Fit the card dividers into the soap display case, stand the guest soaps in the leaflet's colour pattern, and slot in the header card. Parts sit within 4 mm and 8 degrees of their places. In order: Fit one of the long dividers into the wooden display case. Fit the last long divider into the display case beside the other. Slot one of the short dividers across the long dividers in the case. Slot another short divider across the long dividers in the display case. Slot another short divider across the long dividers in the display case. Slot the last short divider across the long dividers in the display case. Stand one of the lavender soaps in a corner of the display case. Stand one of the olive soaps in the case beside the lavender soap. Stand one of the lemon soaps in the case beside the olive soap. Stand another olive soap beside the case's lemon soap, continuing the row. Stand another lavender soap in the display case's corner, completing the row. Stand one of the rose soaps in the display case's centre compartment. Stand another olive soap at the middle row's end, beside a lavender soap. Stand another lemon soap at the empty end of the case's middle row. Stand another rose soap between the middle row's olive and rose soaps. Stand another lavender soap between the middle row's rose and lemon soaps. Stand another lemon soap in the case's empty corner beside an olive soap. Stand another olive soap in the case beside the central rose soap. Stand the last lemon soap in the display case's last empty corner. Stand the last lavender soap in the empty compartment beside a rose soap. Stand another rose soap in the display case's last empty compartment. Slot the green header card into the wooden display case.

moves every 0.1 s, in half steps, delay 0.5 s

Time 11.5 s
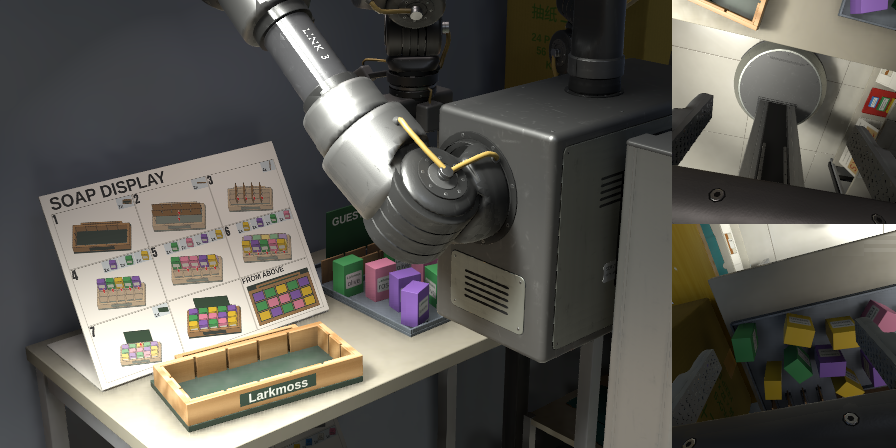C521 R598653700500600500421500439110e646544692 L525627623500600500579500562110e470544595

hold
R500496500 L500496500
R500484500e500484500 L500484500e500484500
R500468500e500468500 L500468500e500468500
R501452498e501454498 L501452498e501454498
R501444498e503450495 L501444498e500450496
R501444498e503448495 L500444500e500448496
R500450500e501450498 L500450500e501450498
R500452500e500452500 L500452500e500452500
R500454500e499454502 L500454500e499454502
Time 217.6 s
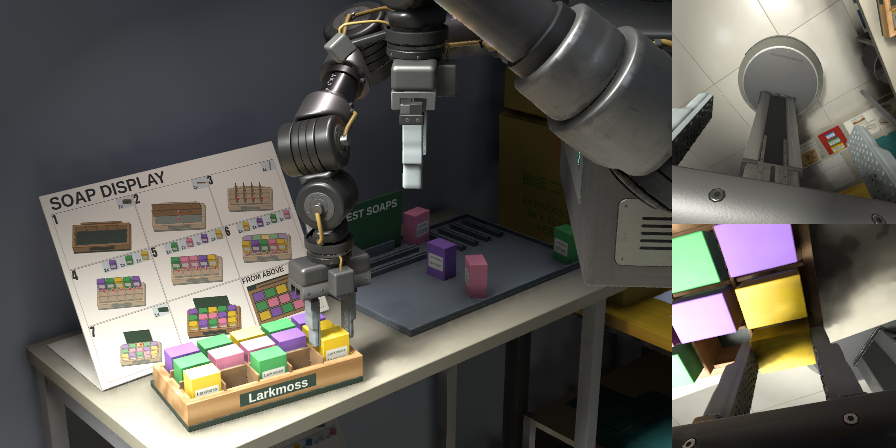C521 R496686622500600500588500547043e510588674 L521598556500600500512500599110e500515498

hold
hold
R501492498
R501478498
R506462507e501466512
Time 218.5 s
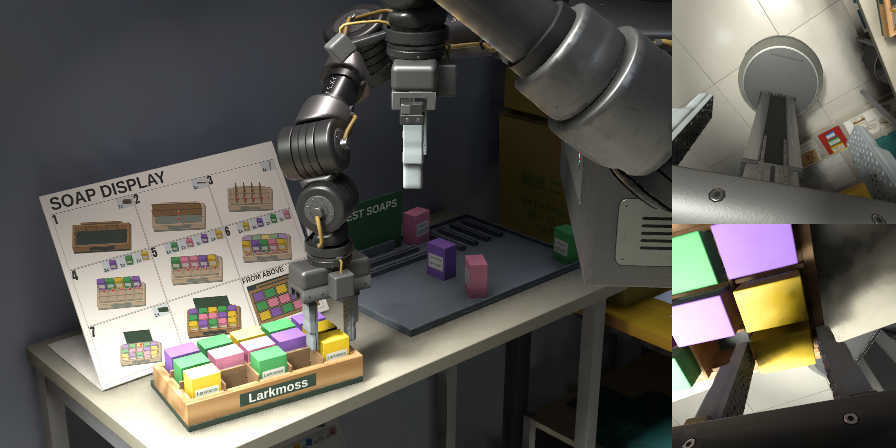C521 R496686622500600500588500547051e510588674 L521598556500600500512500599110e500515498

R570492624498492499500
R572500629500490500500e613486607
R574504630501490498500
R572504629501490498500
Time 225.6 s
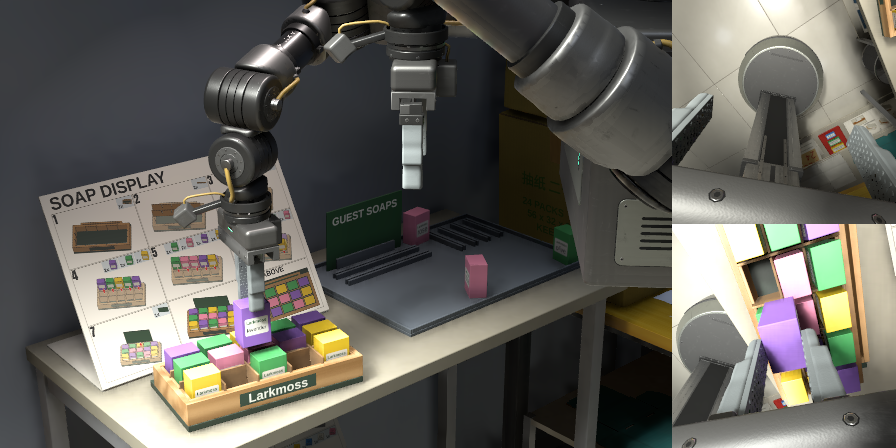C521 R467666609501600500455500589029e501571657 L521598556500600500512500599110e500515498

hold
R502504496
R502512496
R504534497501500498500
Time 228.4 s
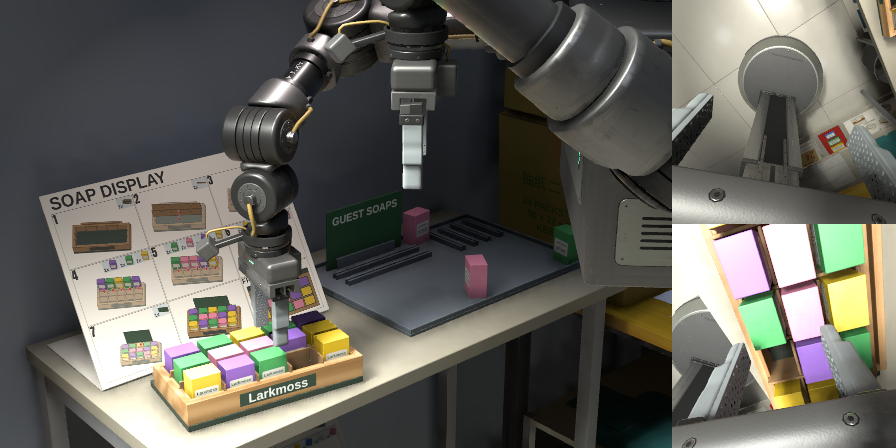C521 R480679620500600501458499591058e505579666 L521598556500600500512500599110e500515498

R614500605501516498500e610496600
R612498601500516500500e623496596
R612500601500514500500e636498586
R612502601500514500500
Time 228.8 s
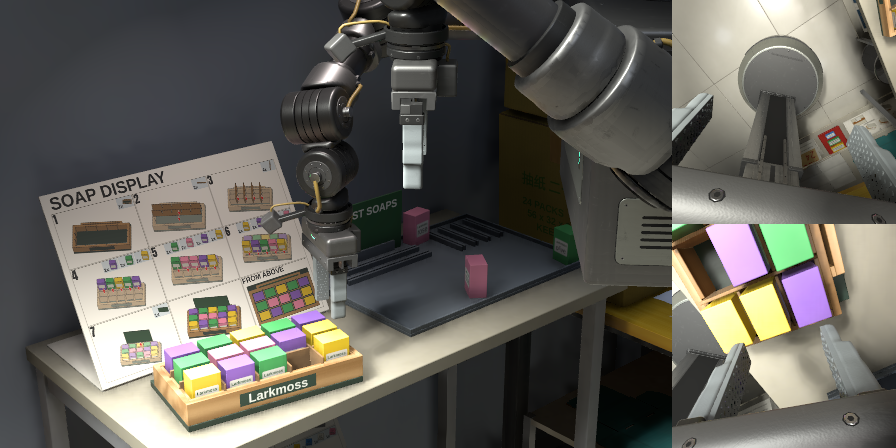C521 R501678639500600500467500595058e521580689 L521598556500600500512500599110e500515498

R611500603501514498500
R611502603501516498500
R610502600500514500500
R605506596500512500500
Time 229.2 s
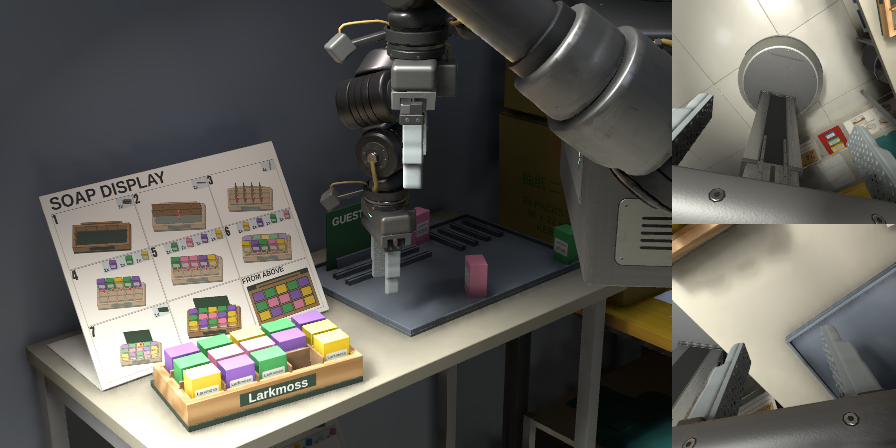C521 R523678659499600500477500597058e544579708 L521598556500600500512500599110e500515498

R593510584500510500500
R566516562
R539520538
R516514518
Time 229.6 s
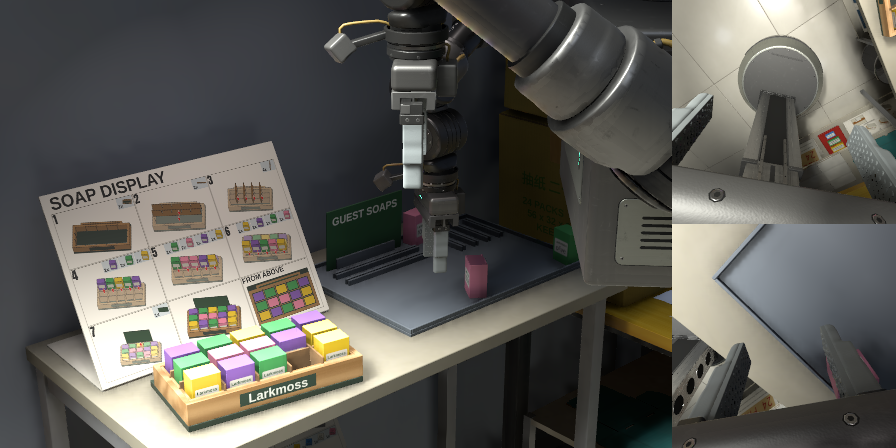C521 R541679677500600500486500599058e568578718 L521598556500600500512500599110e500515498

R504506506
hold
hold
hold
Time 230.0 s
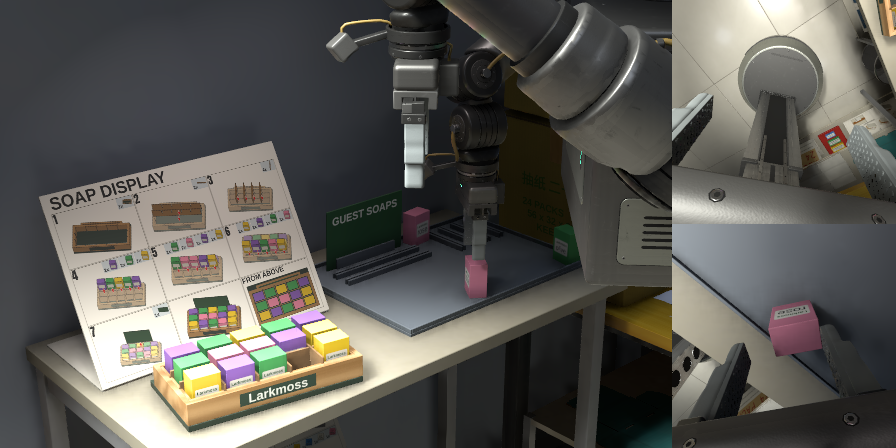C521 R557681692500600500491500600058e599578720 L521598556500600500512500599110e500515498

R498506499500502500500
R496516500
R496522500
R497522501
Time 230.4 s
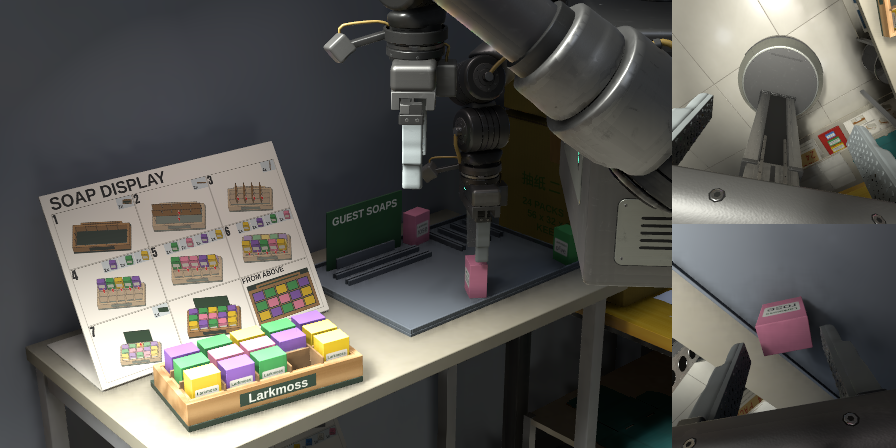C521 R558682693500600500491500600058e601578720 L521598556500600500512500599110e500515498

R500514500
hold
hold
R500500500500502500500
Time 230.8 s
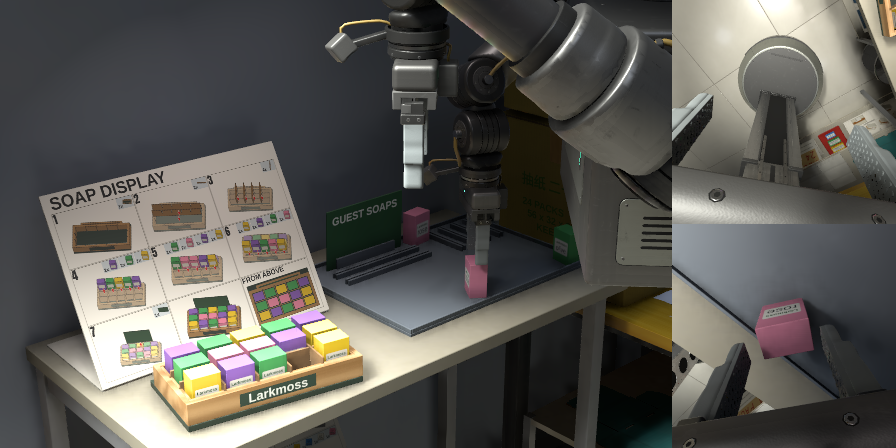C521 R558684693500600500492500600058e600578720 L521598556500600500512500599110e500515498

hold
hold
R500500500500500500495
hold
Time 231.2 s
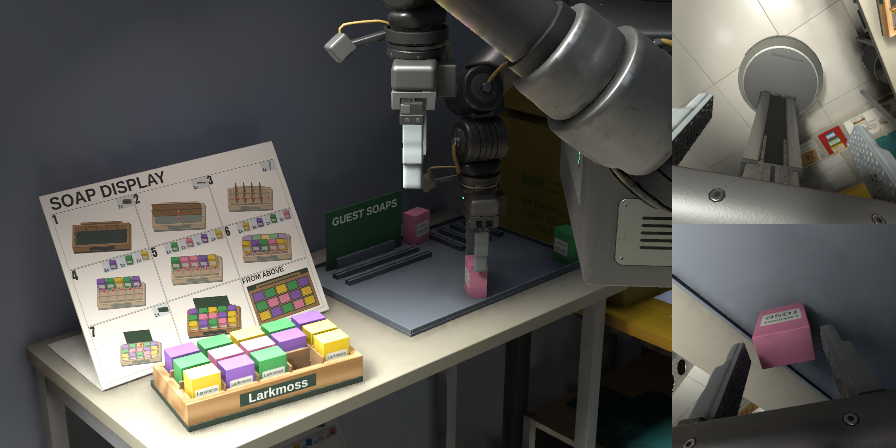C521 R558687693500600500492500600058e598578720 L521598556500600500512500599110e500515498

R500498500500500500495
hold
R500500500500500500495
hold
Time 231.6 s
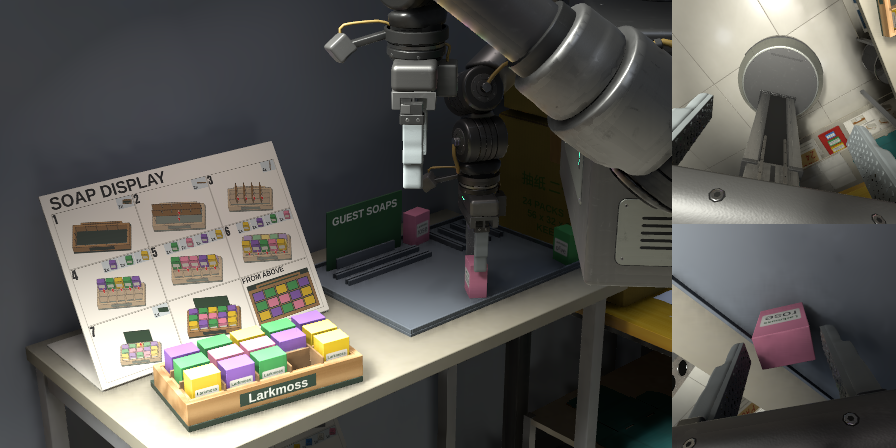C521 R558687693500600500493500600058e598578720 L521598556500600500512500599110e500515498

R501500498500500500495
hold
hold
R500500500
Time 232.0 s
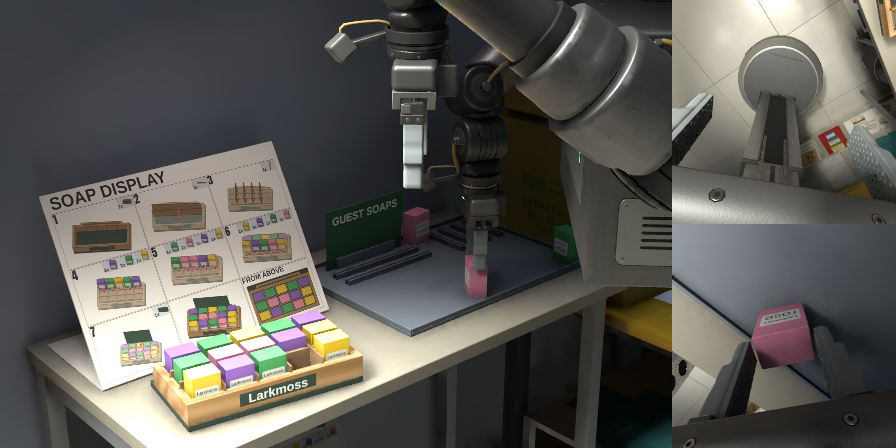C521 R558687693500600500493500600044e598578720 L521598556500600500512500599110e500515498

R500492500500500500505
R500478500
R498458499
R499442497
R492440489
R479450475500502500500
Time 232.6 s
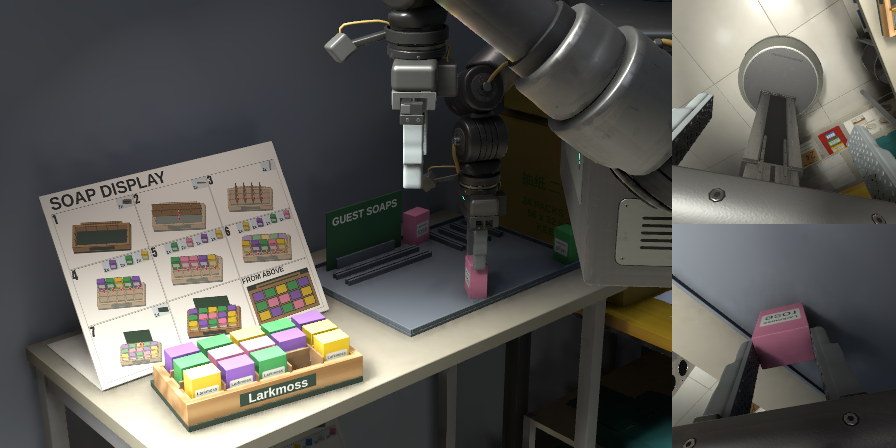C521 R558687693500600500493500600043e598578720 L521598556500600500512500599110e500515498

R453462449500512500500
R428472424501528498500
R408478404499540497500
R396482391499548497500
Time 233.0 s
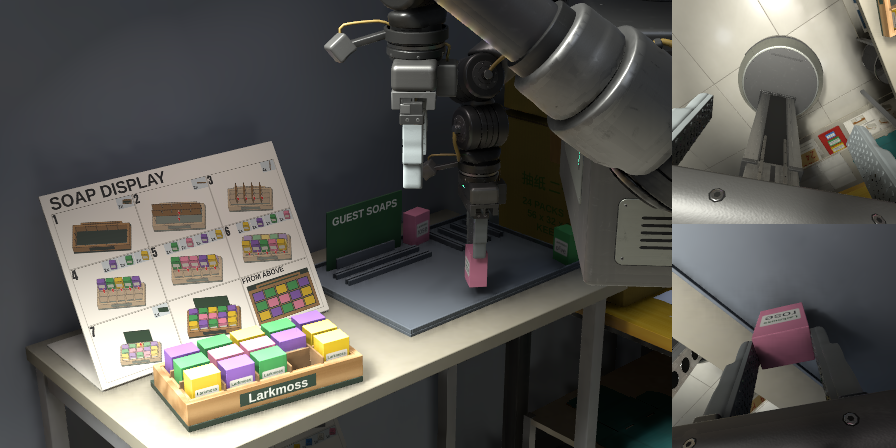C521 R557680693500600500493500600043e602577720 L521598556500600500512500599110e500515498

R396486387500552500500e305496459
R398488388500552500500e315494442
R399488391500552500500e327488425
R398488388500554500500e338484413
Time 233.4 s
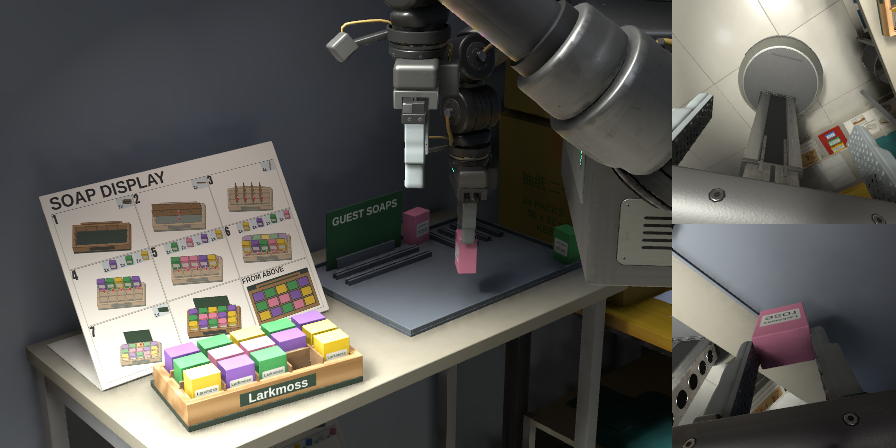C521 R550672685499600500501500600043e592577721 L521598556500600500512500599110e500515498

R397488390499554502500e353472400
R397490390499554502500e373476394
R396488391499552502500e391484393
R395488389500552500500e401492387
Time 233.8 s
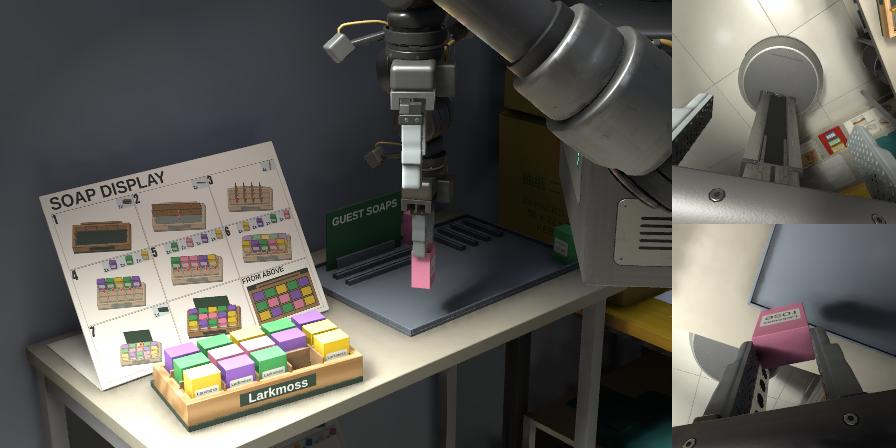C521 R530669664500600500533500594043e556577714 L521599556500600500512500599110e500515498

R403492397500548500500e418496393
R409498402499542502500
R428508422499528502500
R450514447499514502500
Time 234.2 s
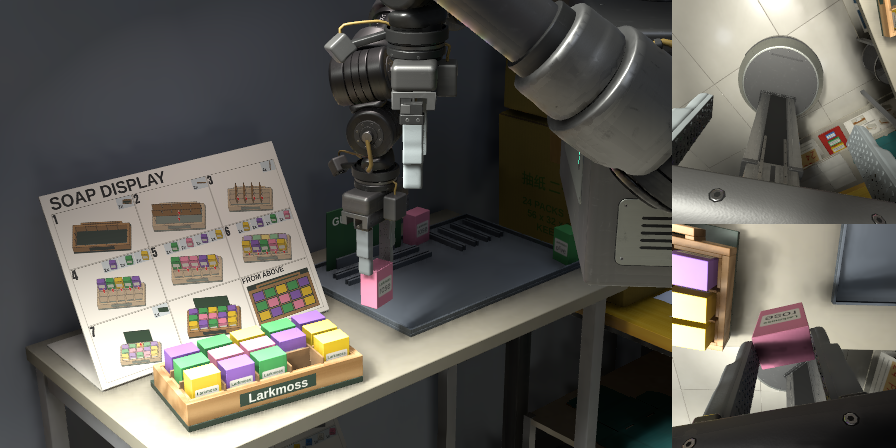C521 R511667643500600500564500577043e527573696 L521599556500600500512500599110e500515498

R474514475
hold
R500502500
R502500501500500500500
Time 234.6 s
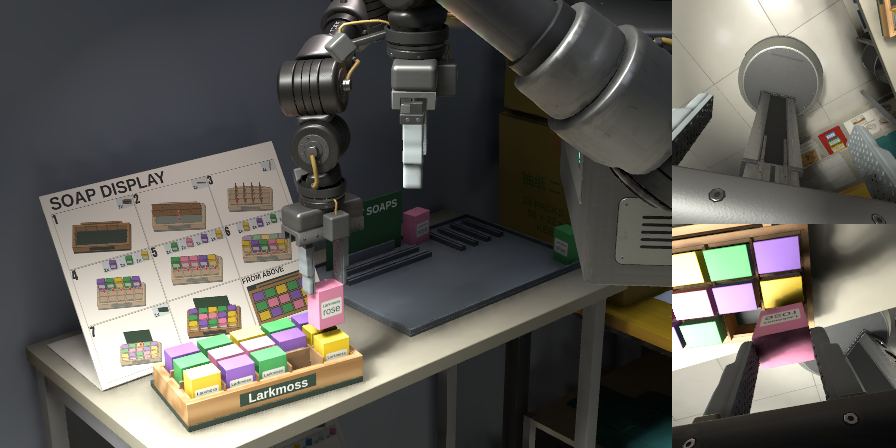C521 R492666623501600500585499553043e510572675 L521598556500600500512500599110e500514499

hold
R500500500
R498504504
R499512506500502500500
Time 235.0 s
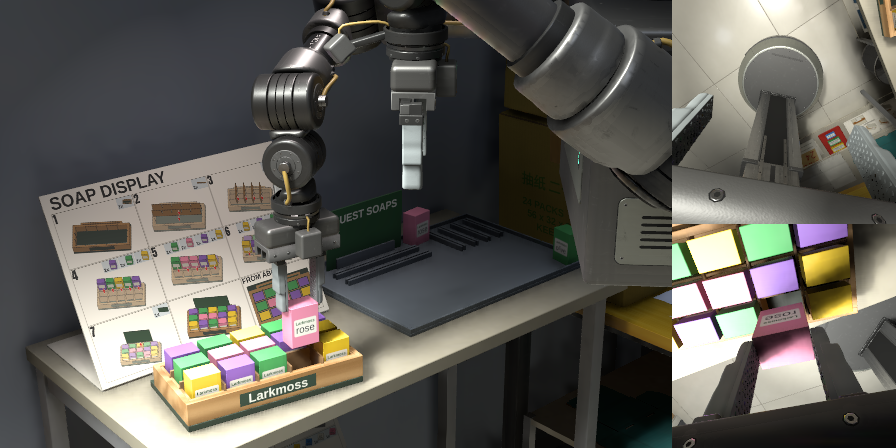C521 R485668615500600500588500547043e505574667 L521599556500600500512500599110e500514499

R499534506
R500552504
R499560502
R500554500
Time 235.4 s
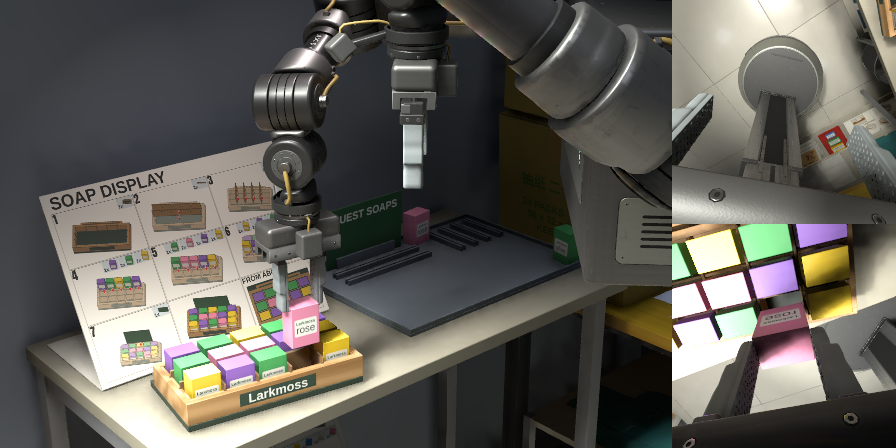C521 R485668615500600500588500547043e505574667 L521598556500600500512500599110e500514499

R499540497
R501530498
R502514501
R502506501
